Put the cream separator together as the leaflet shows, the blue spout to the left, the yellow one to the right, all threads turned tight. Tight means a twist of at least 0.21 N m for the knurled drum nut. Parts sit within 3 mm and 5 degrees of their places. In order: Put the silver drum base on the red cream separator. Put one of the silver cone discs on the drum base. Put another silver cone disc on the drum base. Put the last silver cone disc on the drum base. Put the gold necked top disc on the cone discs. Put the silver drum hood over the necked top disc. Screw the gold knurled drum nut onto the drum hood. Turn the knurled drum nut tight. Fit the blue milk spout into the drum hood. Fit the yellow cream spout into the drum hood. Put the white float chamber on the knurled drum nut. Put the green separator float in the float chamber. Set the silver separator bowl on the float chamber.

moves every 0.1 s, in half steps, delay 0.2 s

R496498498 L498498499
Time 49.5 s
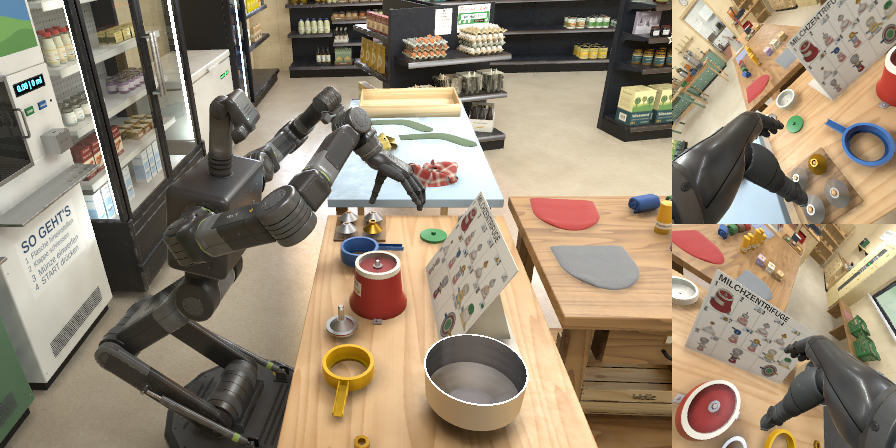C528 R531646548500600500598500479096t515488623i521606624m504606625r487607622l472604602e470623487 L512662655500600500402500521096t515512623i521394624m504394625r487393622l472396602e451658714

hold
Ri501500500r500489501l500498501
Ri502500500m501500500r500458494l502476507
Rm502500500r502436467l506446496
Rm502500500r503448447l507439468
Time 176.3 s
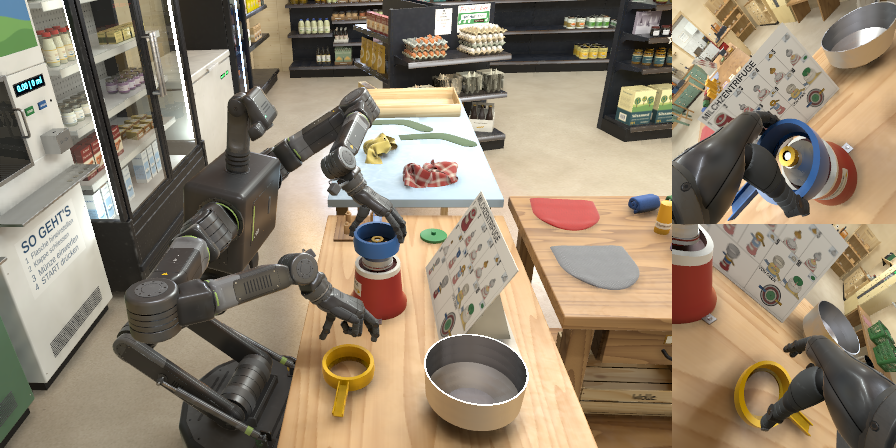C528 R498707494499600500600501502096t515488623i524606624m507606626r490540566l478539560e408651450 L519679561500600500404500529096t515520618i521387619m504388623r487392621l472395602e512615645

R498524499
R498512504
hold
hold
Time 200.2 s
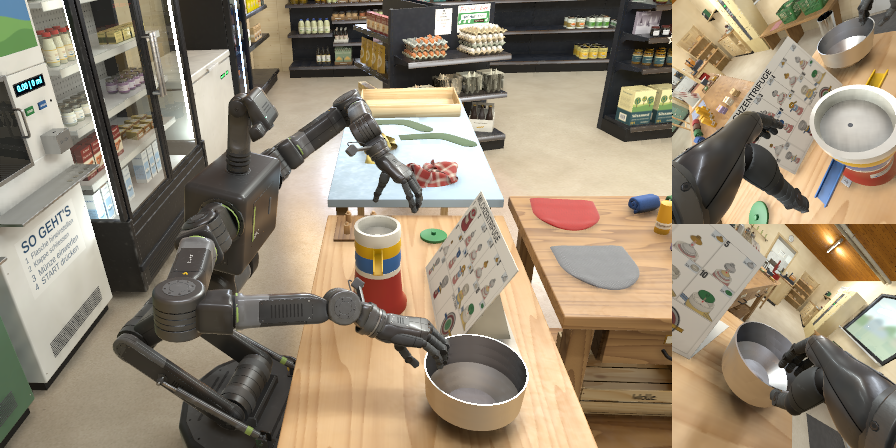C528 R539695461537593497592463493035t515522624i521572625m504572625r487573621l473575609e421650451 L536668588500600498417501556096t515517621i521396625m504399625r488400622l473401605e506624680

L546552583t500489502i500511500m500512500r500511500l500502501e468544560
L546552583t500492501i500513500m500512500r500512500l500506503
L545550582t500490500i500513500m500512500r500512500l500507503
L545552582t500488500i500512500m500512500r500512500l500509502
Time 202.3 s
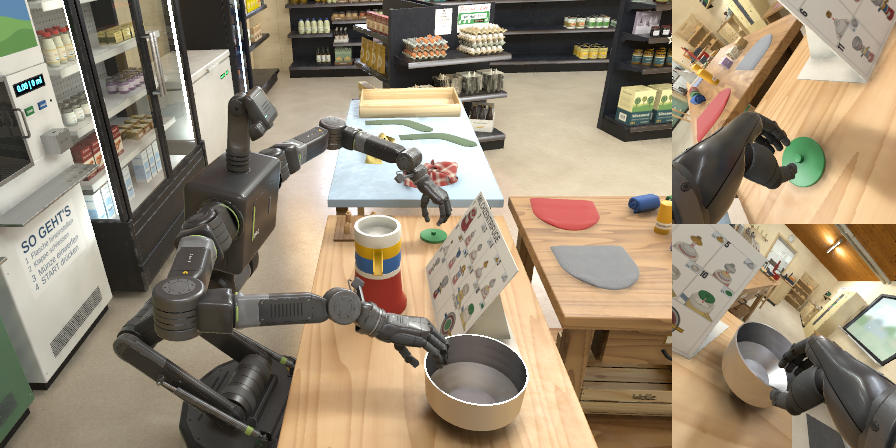C528 R539695461537593497592463493035t515522624i521572625m504572625r487573621l473575609e421650451 L573716653500600500418500557028t515475624i521432625m504432625r488431622l472429609e488654708

L499496497
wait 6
L497498501
hold
L497504501
L497520501
L497532501
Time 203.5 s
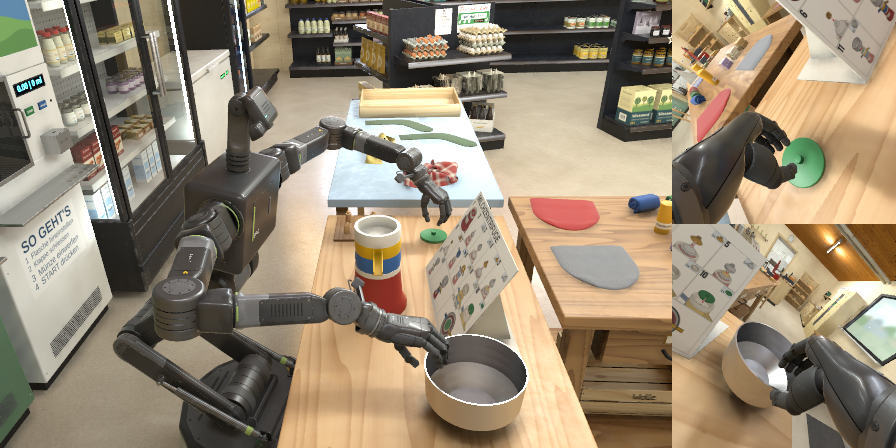C528 R539695461537593497592463493035t515522624i521572625m504572625r487573621l473575609e421650451 L573716652500600500418500557028t515475624i521432625m504432625r488431622l472429609e488654708

L498536499
L500530500t500495500i500505500m500505500r499505500l500505500
L497524501
L497514501t500495500i500505500m500505500r500506500l500505500
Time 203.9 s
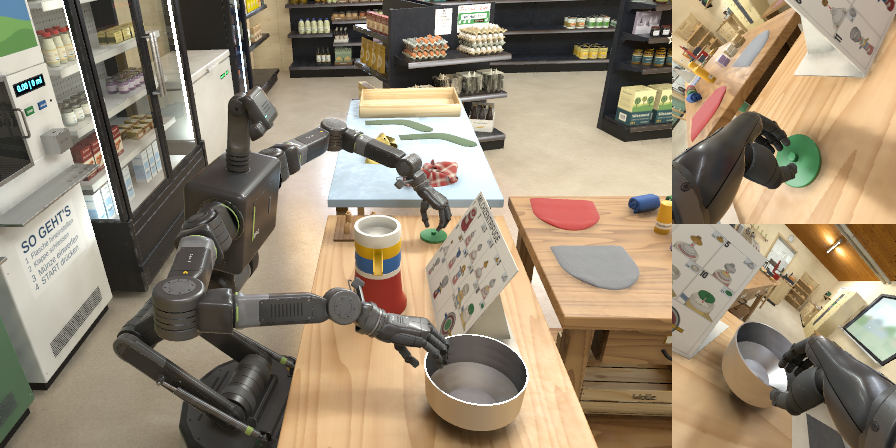C528 R539695461537593497592463493035t515522624i521572625m504572625r487573621l473575609e421650451 L573722652500600500418500557028t515475624i521432625m504432625r488431622l472429609e489655707

Lt500496500i500505500m500505500r500506500l500506500
Lt500496500i500505500m499505500r500506500l500506500
Lt500496500i500505500m499505500r500506500l500506500
Lt500496500i500506500m500505500r500506500l500506500
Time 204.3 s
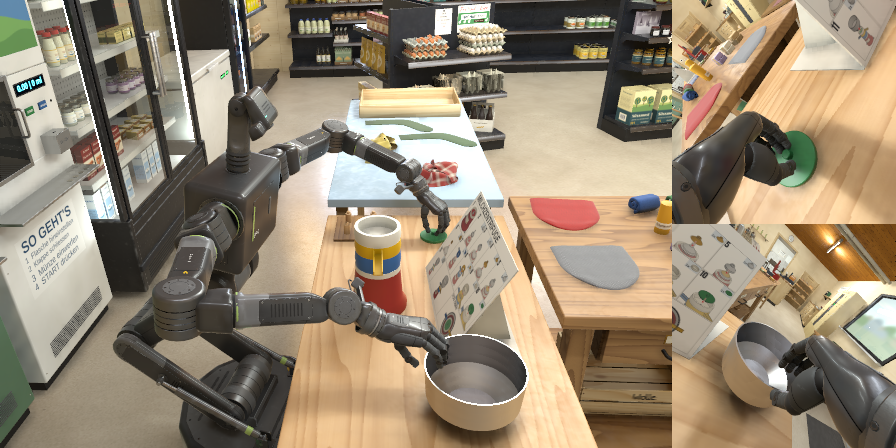C528 R539695461537593497592463493035t515522624i521572625m504572625r487573621l473575609e421650451 L573726652500600500418500557016t515469624i521438625m505438625r487438622l472435609e490656707

Lt499500500i500502500m500505500r500506500l500506500
Lt500498499i500502499m500501499r500505500l501506500
Lt500493498i500503499m500501499
Li500503499m500500499
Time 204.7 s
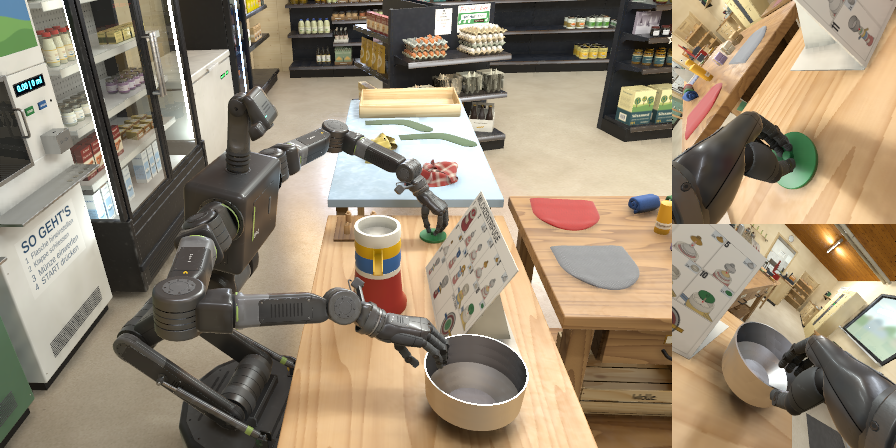C528 R539695461537593497592463493035t515522624i521572625m504572625r487573621l473575609e421650451 L573726652501600500418500557010t515467625i521442626m504443626r487445622l472443610e490656707

Lt500494498
Lt501495499
hold
hold
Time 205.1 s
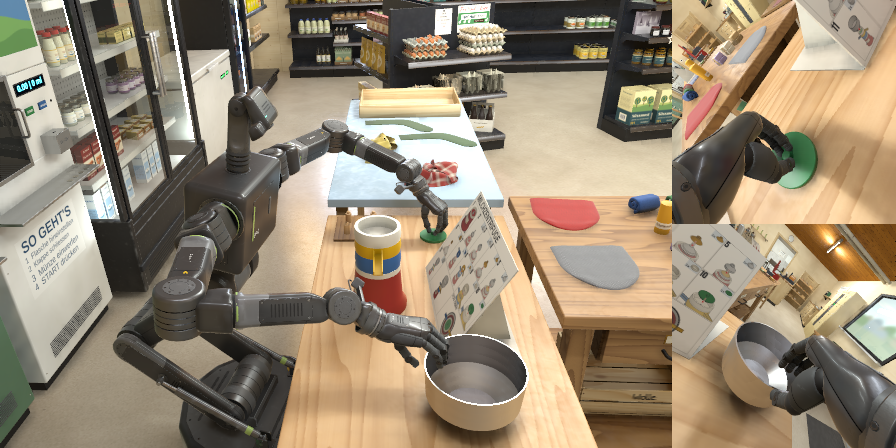C528 R539695461537593497592463493035t515522624i521572625m504572625r487573621l473575609e421650451 L573726652500600500418500557009t515466624i521442626m504442625r487448622l473447610e490656707

L496470498e496488503
L495442493e496480503
L485424474
L472420455
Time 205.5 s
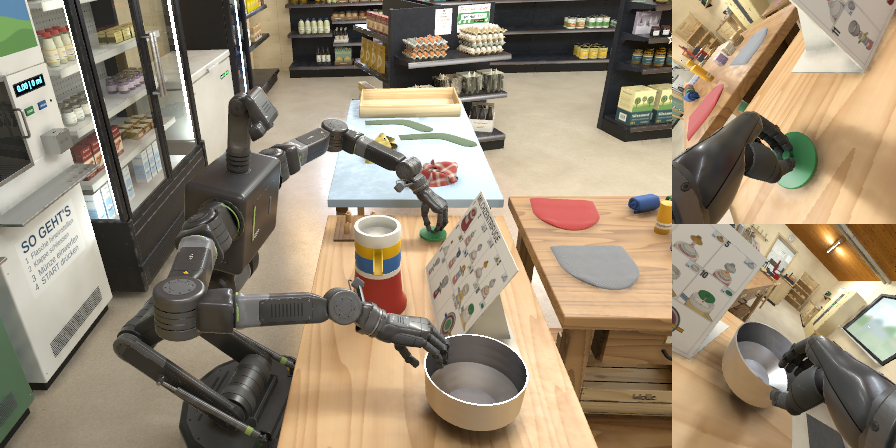C528 R539695461537593497593463493035t515522624i521572625m504572625r487573621l473575609e421650451 L573722652501600500418500557009t515466625i521442626m504442625r487448622l473447610e489656707

L463420442
L459426433t500495498m501502499
L458430430t500494498
L456430429i499504498
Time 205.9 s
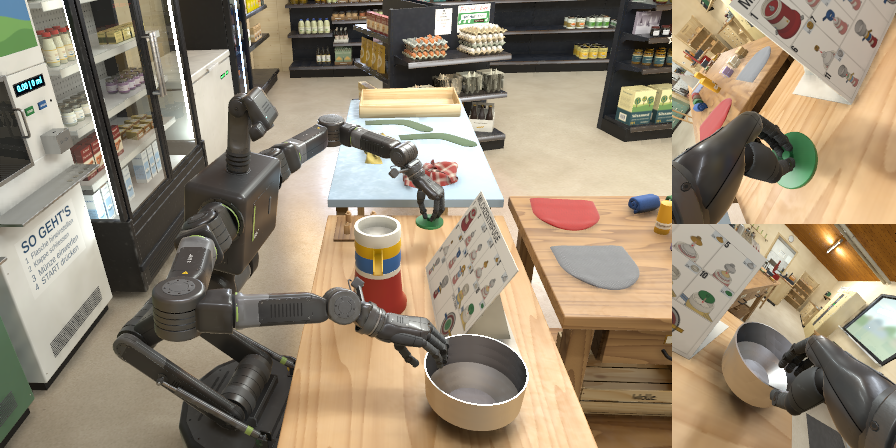C528 R538695461537593497592463493035t515522624i521572625m504572625r487573621l473575609e421650451 L566706642501600500418501557009t515466625i521442626m504442625r487448622l473447610e488651708

L456430429e521466482
L458430430
L456430429
L456432429499502502500
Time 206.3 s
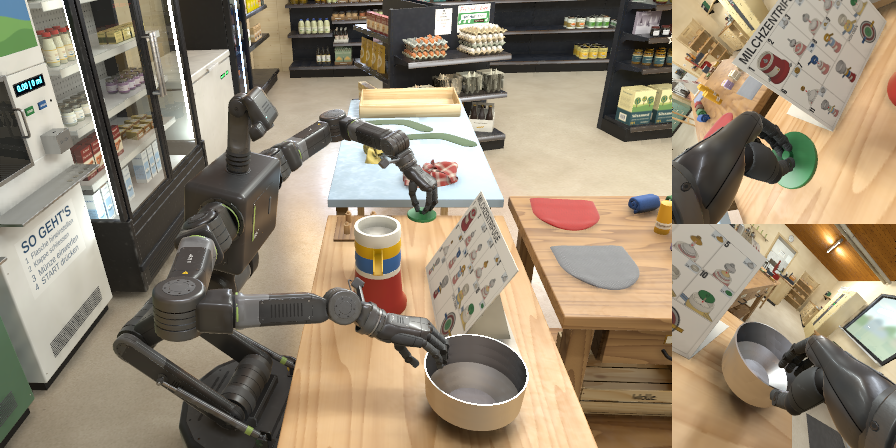C528 R539695461537593497592463493035t515522624i521572625m504572625r487573621l473575609e421650451 L558691626501600500417501557008t515466624i521442625m504442625r487448622l473447610e491646705

L458430430
L458430430e526452459
L456430429e524446454
L457432432e524450450
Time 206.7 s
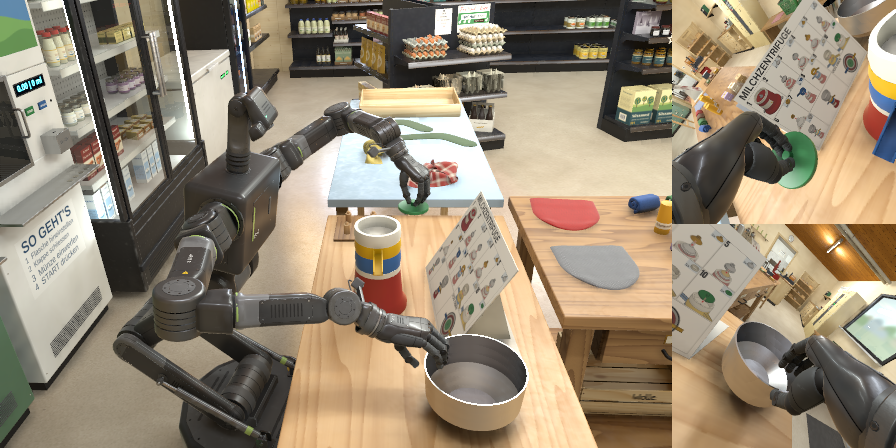C528 R539695461537593497592463493035t515522624i521572625m504572625r487573621l473575609e421650451 L549676611500600500418500557008t515466624i521442625m504442625r487448622l473447610e497639699

L456430429e522446446
L455434431e518444441
L454442428e515446438
L453452423
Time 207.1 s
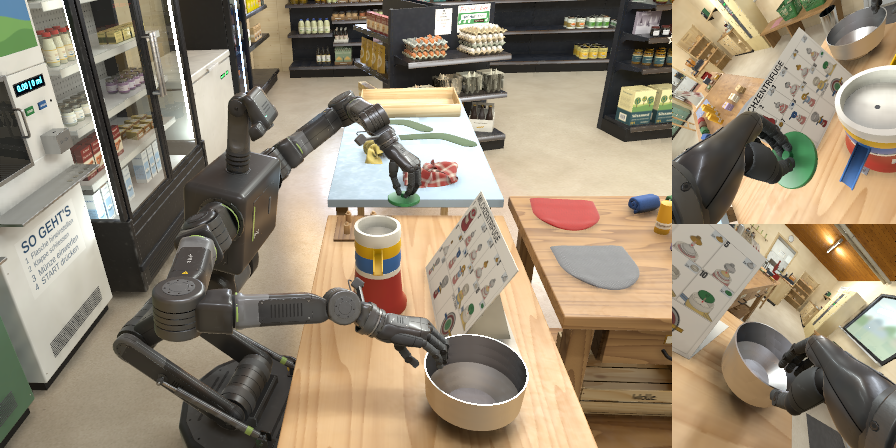C528 R539695461537593497592463493035t515522624i521572625m504572625r487573621l473575609e421650451 L539662595500600500418500557008t515466624i521442625m504442625r487448622l473447610e502627688

L449472416
L445492412
L447510416e512466422
L449524421
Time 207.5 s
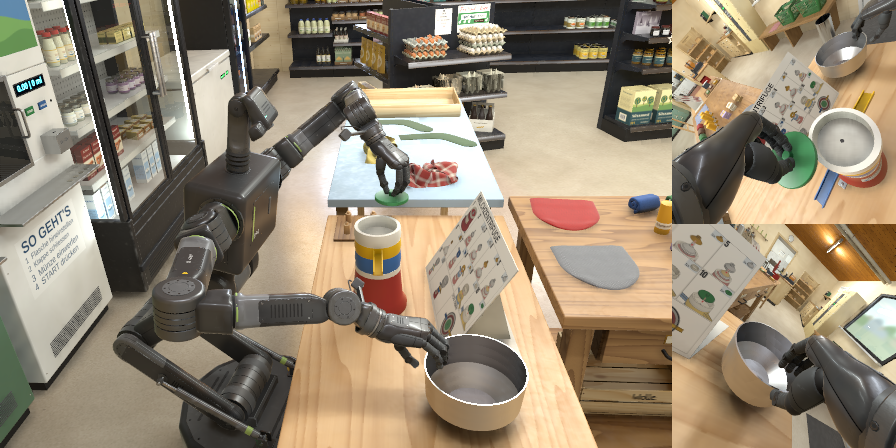C528 R538695461537593497592463493035t515522624i521572625m504572625r487573621l473575609e421650451 L529654578500600500418500557008t515466624i521442625m504442625r487448622l473447610e505616673

L464536445
L477544467
L489538487
L496528498t501494499i500504499m500503499
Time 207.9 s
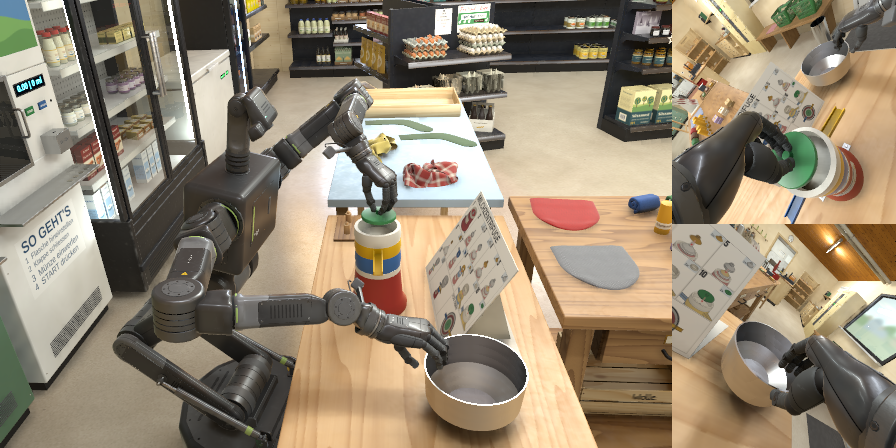C528 R538695461537593497592463493035t515522624i521572625m504572625r487573621l473575609e421650451 L520660562500600501418500557008t515466624i521442625m504442625r487448622l473447610e508611657

L499514502
hold
hold
hold
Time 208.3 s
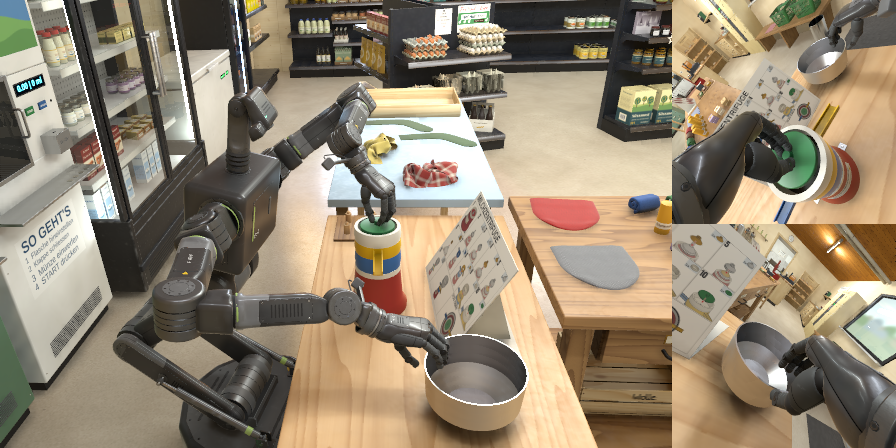C528 R539695461537593497592463493035t515522624i521572625m504572625r487573621l473575609e421650451 L519665561500600500418500557008t516466625i521442625m504443625r487448622l473447610e510613655

hold
L500498504
L499498506
hold
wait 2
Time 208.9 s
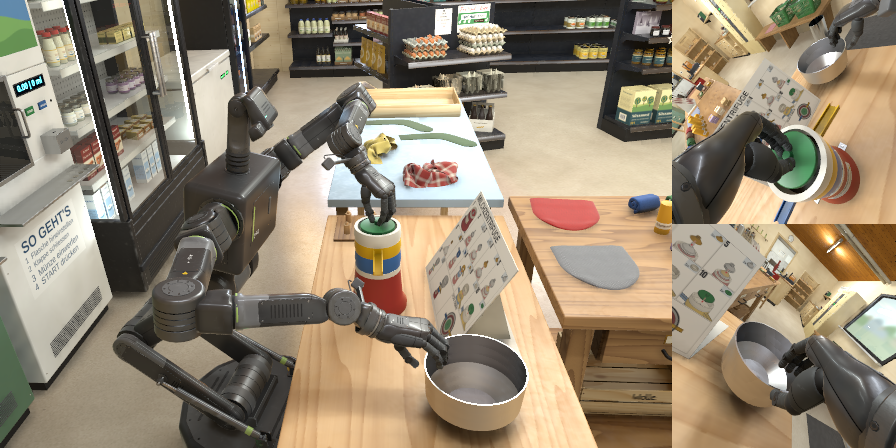C528 R538695461537593497592463493035t515522624i521572625m504572625r487573621l473575609e421650451 L519666562500600500418500557008t516466625i521442625m504443625r487448622l473447610e510613655

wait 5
L499500502
L498504504501500498500
L498508504502500496500
L496510503
L496510503501500498500
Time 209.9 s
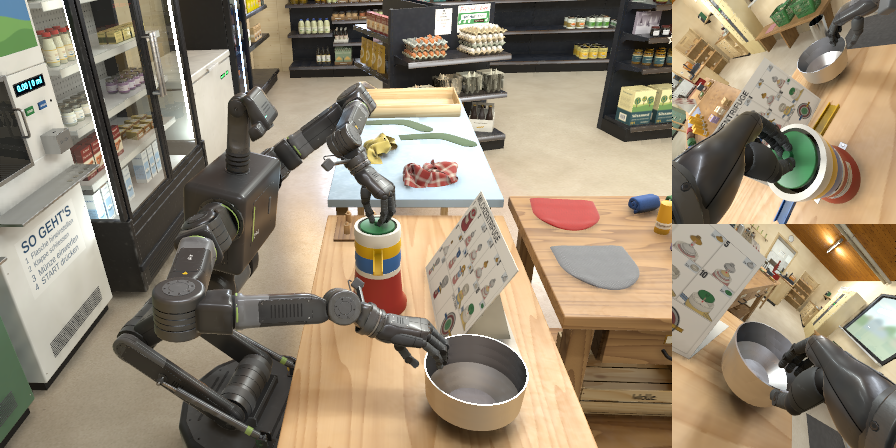C528 R539695461537593497592463493035t515522624i521572625m504572625r487573621l473575609e421650451 L519666562501600501418500557008t516466625i521442625m504443625r487448622l473447610e510613655

L498510504
L499510502501500498500
L499510502e500498496
L496510503e499498497
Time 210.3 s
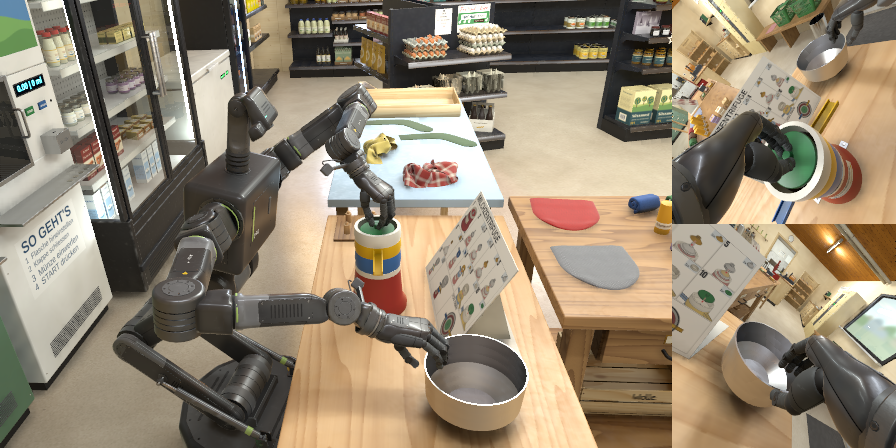C528 R538695461537593497592463493035t515522624i521572625m504572625r487573621l473575609e421650451 L519669562502600501418501557008t516466625i521442625m504443625r487448622l473447610e510613654

L496508503
hold
hold
hold
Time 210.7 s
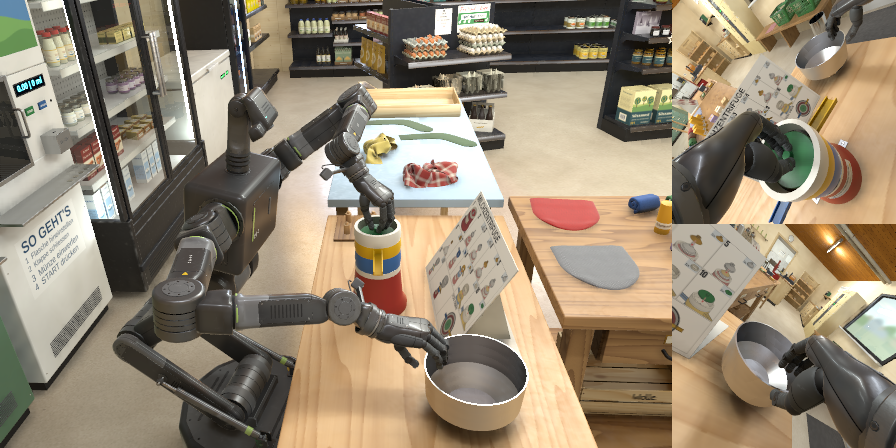C528 R538695461537593497592463493035t515522624i521572625m504572625r487573621l473575609e421650451 L519671562503600502418501557008t516466625i521442625m504443625r487448622l473447610e510613654

R498518504 L501500503t500497499i500502499m500501499
R500538504 Lt500501500i500501500m500501500
R500546504 Li500499500m500499500r500499500l500499500
R501546503 Lt500502500i500498500m500498500r500498500l500498500
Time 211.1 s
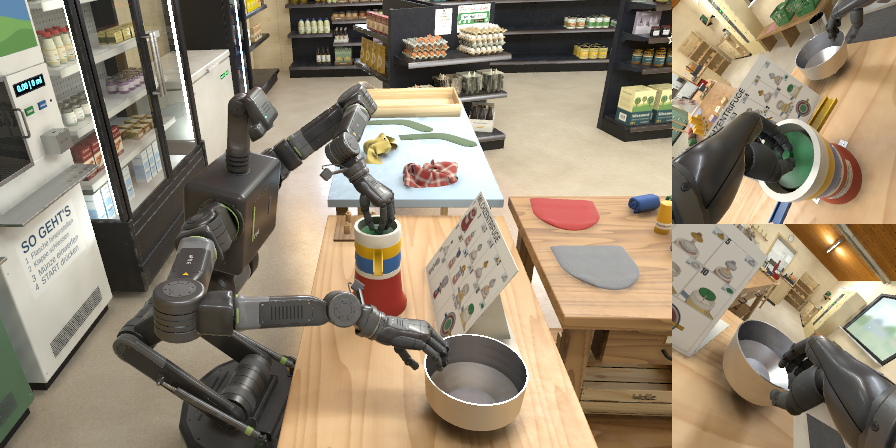C528 R538698461537593497592463493035t515522624i521572625m504572625r487573621l473575609e421651451 L519671562503600502418501557009t516466625i521442625m504443625r487448622l473447610e510614654

R499548502 L498500504t500502500i500497500m500497500r500497500l500497500
R499544502t500502500i500498500m500498500r500498500l500498500 Lt500503500i500497500m500496500r500496500l500496500
R499534502t500504500i500496500m500496500r500495500l500496500 Lt500509500i500492500m500491500r500490500l501492500
R498524504i500496500m500496500l500501500 Lt499510500r500486500l500487500
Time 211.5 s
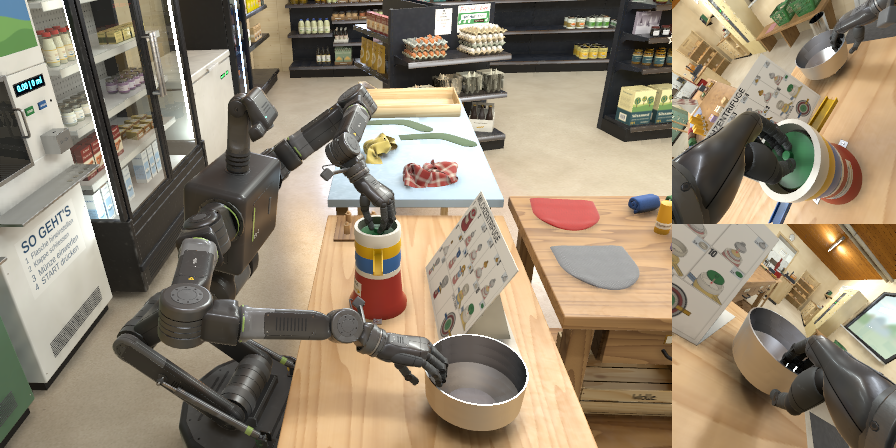C528 R539709461537593497593463493035t515522624i521572625m504572625r487573621l473575609e423654451 L519671562503600502418501557013t516468624i521440625m504440625r487446622l473445609e510614654

R496512503t500504500i500496500m500496500r500496500 Lt499510500
R497502501t500503500i500496500m500496500r500496500
Rt500503500i500496500m500496500r500496500l499501500 Ll500496500
Rt500503500i500496500m500496500r500496500l499501500
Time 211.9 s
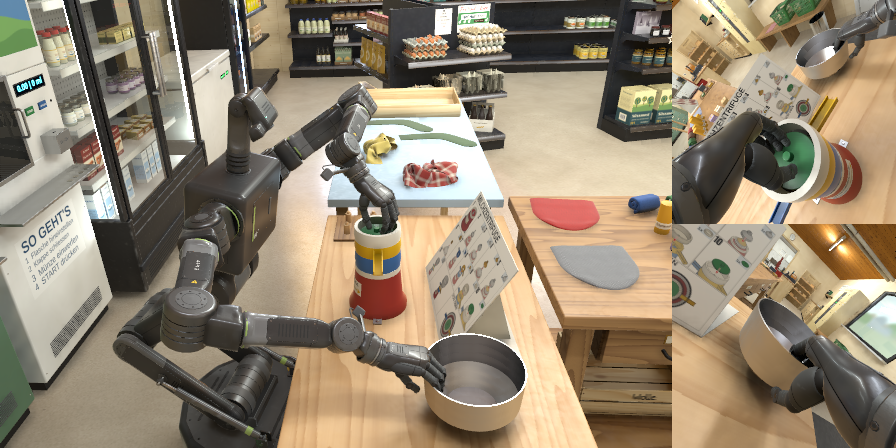C528 R539713461537593497592463493026t515526624i521567625m504568625r487567621l473576609e424656451 L519672562503600502418501557030t515477624i521432625m504432625r487432622l473432610e510614654

Rt500503500i500496500m500496500r500496500 Lt500501500
Rt500503500i500496500m500496500r500496500 Lt500500499
Rt500503500i500495500m500496500r500496500 Lt500499500
Rt499503500i500495500m500496500r500495500 Lt500494499i500503499m500501499
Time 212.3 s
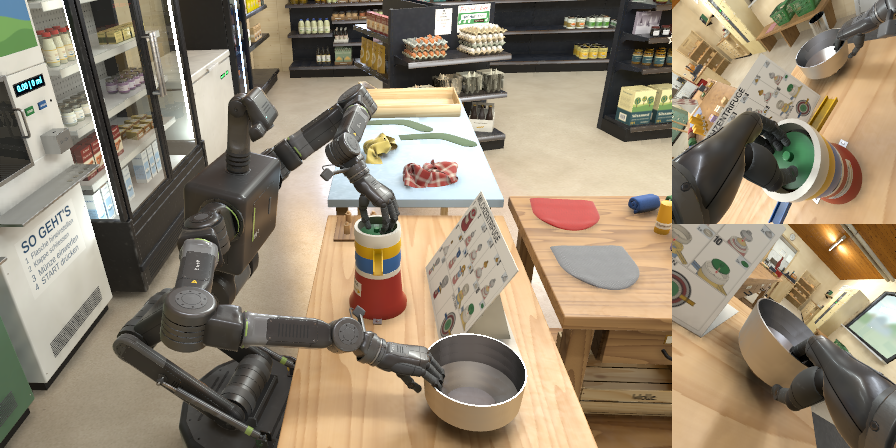C528 R539713461537593497593463493017t516530624i521562625m504563625r488562621l473578609e424656451 L519672562503600502418501557031t515478624i521432625m504432625r487432622l473429610e510614654

Rt499503500i500495500m500496500r500495500 Lt501488499i499505499m500503499
Rt500503500i500495500m500496500r500501500 Lt501483497i499508498m500504499
Rt500503500i500495500m500496500r500502500 Lt501488498i500505499
Rt500504500i500495500m500496500 Lt499507502i500495501m500497501
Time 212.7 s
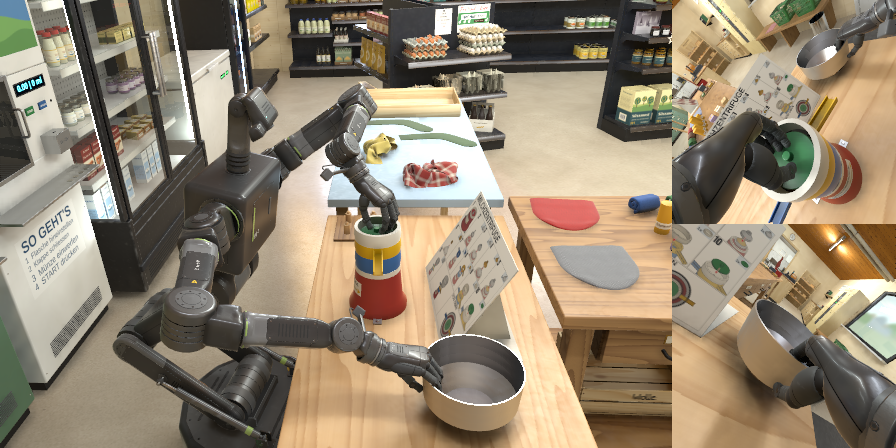C528 R539713461537593497593463493009t515533624i521557625m504558625r487557622l472578609e424656451 L519672562503600502418501557021t515471623i521436625m504434625r487432622l473429610e511614654

Rt500499500i500496500m500495500 Lt499512503i501492502
Rt500501500i500499500m499500500 Lt499512502
Rt501507498i500497498m500500499r500499500 Li500498500
Rt501514495i499494497m500499498r500498499 Lt500504500
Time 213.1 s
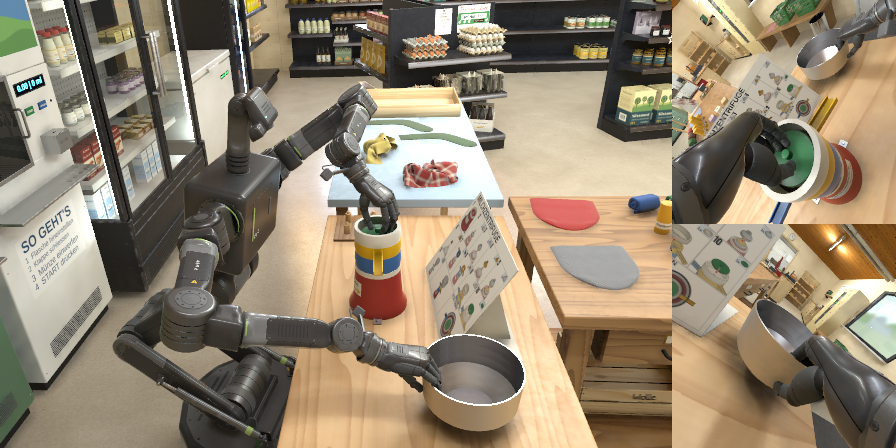C528 R539713461537593497593463493003t515534624i521552626m504552625r487560622l472578609e424656451 L519671562503600502418501557025t515472624i521432626m504432625r487432622l473429610e511614654

Rt501513496m500498499
Rt501513495l500499500
Rt501513496i500494498l500498500
R500494500t501513495i500493497m500499499
